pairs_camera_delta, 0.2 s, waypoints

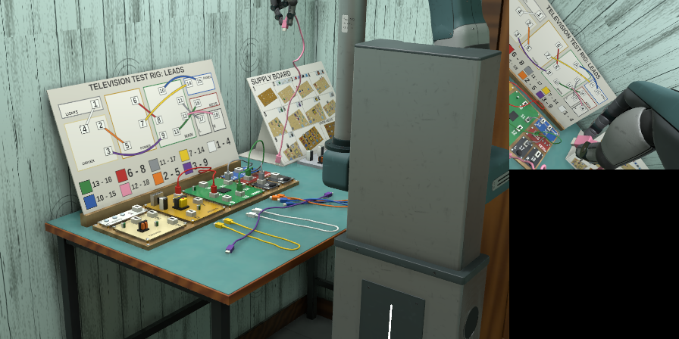R 76 -372 1786, 13 88 45, -78 -19 60, 2, tips 15 35 125, 16 59 127, 6 45 63. Base. Camera 698, 0 -95 -31

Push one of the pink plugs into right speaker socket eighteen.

position x=+0 y=+0 z=+0 rotation rx=+0.0 ry=+0.0 rz=+0.0 grip=-2 thumb thumb_x=+2 thumb_y=+10 thumb_z=-3 index index_x=+2 index_y=-12 index_z=-3 middle middle_x=+0 middle_y=+0 middle_z=+0 | base forward=+46 left=+0 turn_left=+0.2
